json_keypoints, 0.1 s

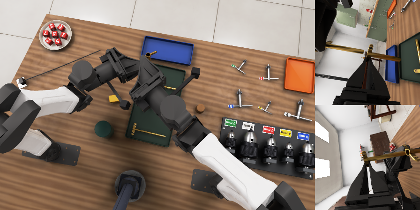R 352 10 268, 64 77 -7, -6 -4 -100, 8. L 371 15 166, 65 -76 -1, -6 -3 -100, 8. Camera 92 -77 943, 21 4 -98, 19 -98 0
{"right": {"points": [276.0, -82.1, 277.1, 353.3, 10.6, 282.0, 351.5, 9.4, 254.4]}, "left": {"points": [293.7, 106.9, 167.4, 370.5, 14.9, 151.9, 372.2, 15.9, 179.6]}}

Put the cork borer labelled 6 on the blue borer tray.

{"right": {"points": [276.0, -82.2, 276.7, 353.1, 10.4, 277.8, 351.7, 9.6, 257.8]}, "left": {"points": [293.8, 106.8, 167.3, 370.9, 15.0, 155.7, 372.1, 15.7, 175.6]}}
